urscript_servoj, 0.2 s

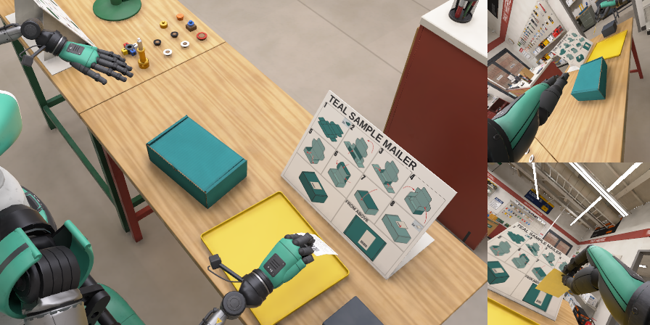R joints 149 127 -144 119 -15 -8 76, 512 -466 1023, 84 -5 -54, 54 -4 84, 0, tips 15 40 124, 23 50 125, 6 52 124, -10 43 56, -22 42 51. L joints 64 91 -50 115 122 -51 -38, 459 272 1036, 15 -21 -97, -57 78 -26, 29, tips 55 -104 74, 26 -143 97, 4 -153 102, -18 -145 98, -40 -123 85. Torso joints 242. Base. Camera 20 -780 2048, 42 44 -79, 72 -69 0
servoj([2.5942, 2.2240, -2.5061, 2.0760, -0.2582, -0.1419, 1.3201]) # right
rq_move(255) # right
set_thumb([0.015, 0.040, 0.124]) # right
set_index([0.023, 0.050, 0.125]) # right
set_middle([0.006, 0.052, 0.124]) # right
set_ring([-0.010, 0.043, 0.056]) # right
set_little([-0.022, 0.042, 0.051]) # right
servoj([1.1149, 1.5812, -0.8808, 2.0120, 2.1329, -0.8921, -0.6658]) # left
rq_move(178) # left
set_thumb([0.055, -0.104, 0.074]) # left
set_index([0.026, -0.143, 0.097]) # left
set_middle([0.004, -0.153, 0.102]) # left
set_ring([-0.018, -0.145, 0.098]) # left
set_little([-0.040, -0.123, 0.085]) # left
set_torso([0.242])
set_base([0.000, 0.000, 0.0000])

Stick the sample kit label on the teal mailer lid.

servoj([2.6200, 2.2136, -2.5507, 2.1099, -0.2981, -0.1912, 1.3482]) # right
set_thumb([0.017, 0.051, 0.119]) # right
set_index([0.022, 0.044, 0.123]) # right
set_middle([0.006, 0.048, 0.123]) # right
set_little([-0.021, 0.041, 0.051]) # right
servoj([1.1159, 1.5817, -0.8798, 2.0117, 2.1346, -0.8931, -0.6660]) # left
rq_move(179) # left
set_middle([0.004, -0.153, 0.103]) # left
set_little([-0.040, -0.124, 0.085]) # left
set_base([0.000, 0.000, 0.0005])
